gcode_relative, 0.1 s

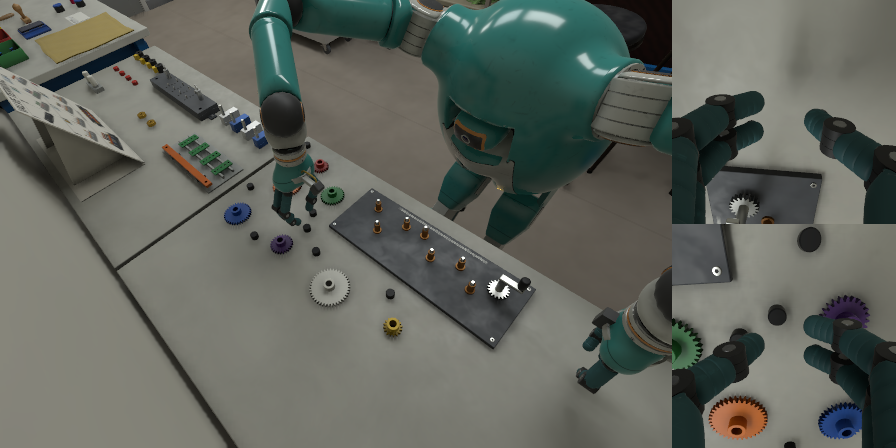R 552 -128 70, 7 1 -100, 99 12 7, 27, tips 0 -22 145, 12 21 147, -12 21 147. L 401 413 72, -6 0 -100, 99 11 -6, 27, tips 0 23 146, 12 -21 147, -12 -22 147. Base. Camera 747 326 639, -32 -52 -79, -77 62 -10

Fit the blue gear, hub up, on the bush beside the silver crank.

T1 G91 G1 X13.0 Y-20.8 Z-1.2 A0.2 B0.5 C0.0 S27.2
T2 G91 G1 X0.0 Y0.0 Z0.0 A0.0 B0.0 C0.0 S27.9
